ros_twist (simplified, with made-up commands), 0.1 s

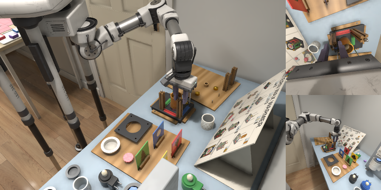R 664 -191 130, -1 -1 -100, -86 52 0, 30. Base. Camera 648 -860 754, -15 73 -66, 99 13 -8

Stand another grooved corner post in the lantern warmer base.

twist: {linear: {x: 0.090, y: 0.076, z: 0.078}, angular: {x: 0.00, y: 0.00, z: 0.00}}
gripper: {position: 0.036}
cmd_vel: {linear: {x: 0.000, y: 0.000}, angular: {z: 0.00}}
